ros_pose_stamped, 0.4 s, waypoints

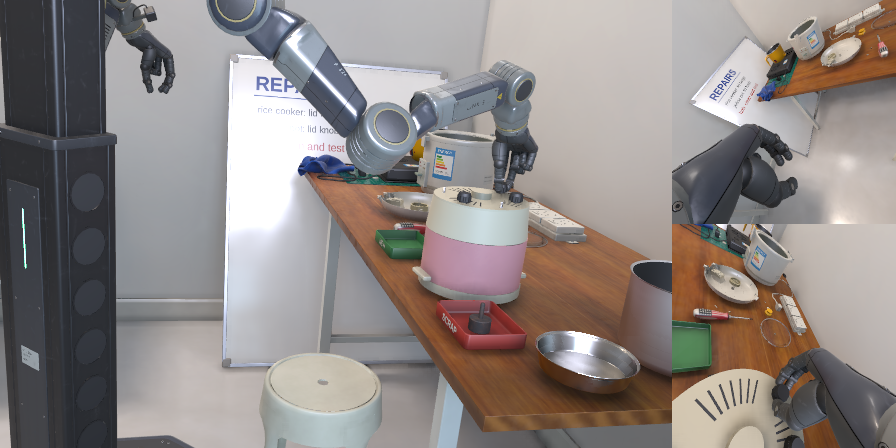R 527 -531 209, -1 0 -100, 100 2 -1, 18, tips 15 31 123, 24 65 125, 6 65 125, -9 40 58, -21 40 53. L 385 310 314, 0 0 -100, -100 9 0, 23, tips 15 -28 124, 24 -66 126, 7 -66 125, -10 -40 66, -22 -39 60. Base. Camera -732 -883 460, 83 48 -28, 52 -85 9
right_pose: {position: {x: 0.5271, y: -0.5314, z: 0.2091}, orientation: {x: -0.702, y: -0.713, z: 0.002, w: 0.002}}
right_gripper: {position: 0.0183}
right_thumb: {thumb_x: 0.0145, thumb_y: 0.0313, thumb_z: 0.1235}
right_index: {index_x: 0.0237, index_y: 0.0646, index_z: 0.1251}
right_middle: {middle_x: 0.0061, middle_y: 0.0646, middle_z: 0.1248}
right_ring: {ring_x: -0.0093, ring_y: 0.0399, ring_z: 0.0583}
right_little: {little_x: -0.0212, little_y: 0.0400, little_z: 0.0530}
left_pose: {position: {x: 0.3854, y: 0.3097, z: 0.3137}, orientation: {x: 0.675, y: -0.738, z: 0.000, w: 0.000}}
left_gripper: {position: 0.0234}
left_thumb: {thumb_x: 0.0154, thumb_y: -0.0278, thumb_z: 0.1242}
left_index: {index_x: 0.0241, index_y: -0.0663, index_z: 0.1259}
left_middle: {middle_x: 0.0065, middle_y: -0.0660, middle_z: 0.1247}
left_ring: {ring_x: -0.0102, ring_y: -0.0400, ring_z: 0.0661}
left_little: {little_x: -0.0217, little_y: -0.0386, little_z: 0.0598}
base: {forward: 0.0000, left: 0.0000, turn_left: 0.000}

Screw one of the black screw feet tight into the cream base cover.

right_pose: {position: {x: 0.5277, y: -0.5308, z: 0.2088}, orientation: {x: -0.935, y: -0.354, z: 0.000, w: 0.003}}
right_gripper: {position: 0.0036}
right_thumb: {thumb_x: 0.0162, thumb_y: 0.0468, thumb_z: 0.1187}
right_index: {index_x: 0.0220, index_y: 0.0547, index_z: 0.1222}
right_middle: {middle_x: 0.0059, middle_y: 0.0568, middle_z: 0.1220}
right_ring: {ring_x: -0.0102, ring_y: 0.0417, ring_z: 0.0564}
right_little: {little_x: -0.0213, little_y: 0.0413, little_z: 0.0511}
left_pose: {position: {x: 0.3859, y: 0.3101, z: 0.3135}, orientation: {x: 0.675, y: -0.738, z: 0.000, w: 0.001}}
left_gripper: {position: 0.0235}
left_thumb: {thumb_x: 0.0152, thumb_y: -0.0276, thumb_z: 0.1242}
left_index: {index_x: 0.0241, index_y: -0.0662, index_z: 0.1259}
left_middle: {middle_x: 0.0066, middle_y: -0.0661, middle_z: 0.1247}
left_ring: {ring_x: -0.0102, ring_y: -0.0399, ring_z: 0.0660}
left_little: {little_x: -0.0214, little_y: -0.0386, little_z: 0.0599}
